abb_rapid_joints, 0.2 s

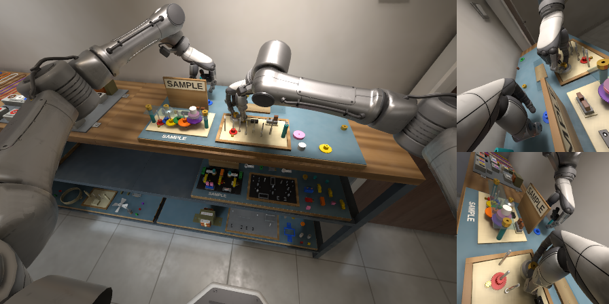R joints 79 34 -67 104 61 -66 44, 656 70 909, -1 -1 -100, 71 70 -1, 4, tips 17 37 122, 18 67 124, 7 47 71, -10 44 63. L joints 76 47 -51 67 105 -76 -42, 771 206 933, 0 0 -100, -26 97 0, 12, tips 15 -31 134, 16 -71 135, 7 -47 80, -11 -43 71. Torso joints 598. Base. Camera 136 13 1295, 67 11 -74, 16 -99 0
T_ROB_R: MoveAbsJ [79.0,34.3,-67.4,103.9,61.4,-66.2,43.6], vmax, fine, tool0;
T_ROB_R: g_MoveTo 3.9;
T_ROB_R: Set_thumb [17.4,36.9,122.2];
T_ROB_R: Set_index [18.3,67.1,123.5];
T_ROB_R: Set_middle [7.3,46.9,71.0];
T_ROB_R: Set_ring [-10.5,44.0,62.8];
T_ROB_L: MoveAbsJ [75.9,47.4,-51.1,67.5,105.1,-76.4,-42.0], vmax, fine, tool0;
T_ROB_L: g_MoveTo 11.8;
T_ROB_L: Set_thumb [15.4,-31.0,134.0];
T_ROB_L: Set_index [16.2,-70.6,135.4];
T_ROB_L: Set_middle [7.2,-47.3,80.3];
T_ROB_L: Set_ring [-10.5,-43.4,70.8];
Set_torso [597.7];
Set_base [0.0,0.0,0.0];

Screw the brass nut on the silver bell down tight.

T_ROB_R: MoveAbsJ [79.0,31.8,-68.8,105.8,51.4,-76.3,65.0], vmax, fine, tool0;
T_ROB_R: g_MoveTo 4.6;
T_ROB_R: Set_thumb [17.4,35.8,122.2];
T_ROB_R: Set_index [18.3,67.0,122.5];
T_ROB_R: Set_middle [7.3,46.9,72.8];
T_ROB_R: Set_ring [-10.5,43.7,63.8];
T_ROB_L: MoveAbsJ [75.9,47.3,-51.2,67.5,105.0,-76.3,-42.0], vmax, fine, tool0;
T_ROB_L: g_MoveTo 12.0;
T_ROB_L: Set_thumb [15.2,-30.9,134.0];
T_ROB_L: Set_index [16.0,-70.4,135.3];
T_ROB_L: Set_middle [7.1,-47.4,80.0];
T_ROB_L: Set_ring [-10.6,-43.5,70.7];
Set_base [0.0,-0.1,0.0];
